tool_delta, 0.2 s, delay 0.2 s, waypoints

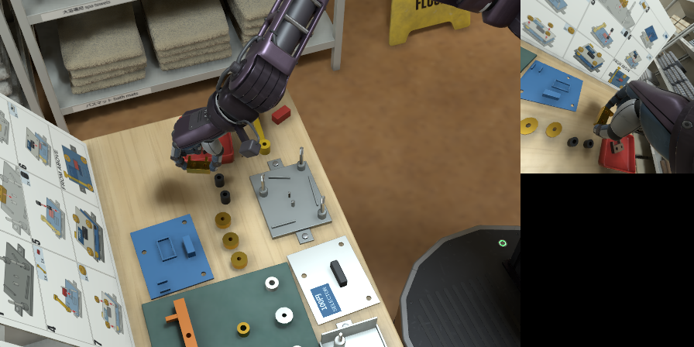R -125 977 721, 0 100 1, -100 0 6, 19, tips 13 17 104, 12 60 105, 6 37 54, -8 33 49, -18 33 45. Base. Camera 1923, -2 81 58, 100 3 0

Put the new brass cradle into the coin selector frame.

R501462498500500441485t501515497i502486496m500500499r500501499l500500500 B500500500
